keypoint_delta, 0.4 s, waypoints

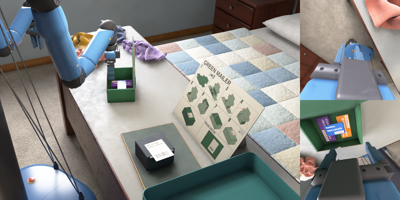R -181 874 1507, 1 100 0, 8 0 -100, 94. L -604 875 1783, 0 100 0, 93 0 -36, 30. Base. Camera 1022, 0 57 82, 100 -1 0

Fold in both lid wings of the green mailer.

R500500499500501501500500501 L500500499 B502516474
